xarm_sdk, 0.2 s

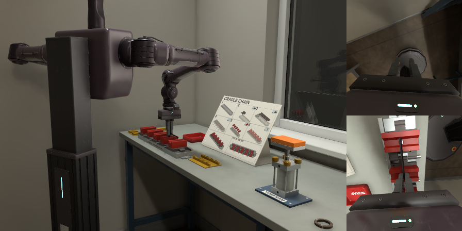R 423 -126 94, 0 -1 -100, -86 51 0, 4. L 285 369 141, 0 0 -100, 57 -82 0, 26. Base. Camera -977 -970 471, 85 50 -17, 51 -86 0
right.set_servo_cartesian([422.9, -125.6, 94.1, -179.9, -0.3, -120.8])
right.set_gripper_position(33)
left.set_servo_cartesian([284.8, 369.4, 140.9, -179.7, 0.1, 34.7])
left.set_gripper_position(198)
base.move(0.0, 0.0, 0.0)

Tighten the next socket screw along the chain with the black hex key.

right.set_servo_cartesian([421.7, -123.1, 93.5, -180.4, -0.4, -146.8])
right.set_gripper_position(3)
left.set_servo_cartesian([284.6, 369.2, 140.8, -179.7, 0.2, 34.7])
base.move(-0.1, -0.2, 0.0)
